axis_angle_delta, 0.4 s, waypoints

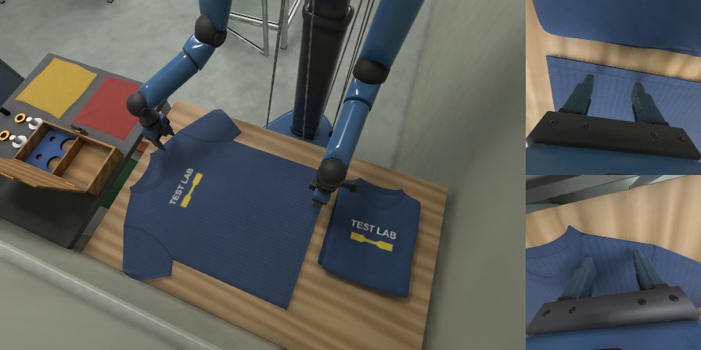R 495 -392 847, 0 0 -100, -100 -6 0, 60. L 457 232 847, 0 0 -100, 100 6 0, 60. Base. Camera 781 207 1759, -32 -20 -93, -43 90 -4

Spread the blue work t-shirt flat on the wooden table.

right position: 0.0 0.0 -3.3; rotation: -0.14 0.16 -0.98 0.1
left position: -0.3 -0.4 -3.3; rotation: 0.39 -0.18 0.90 0.1
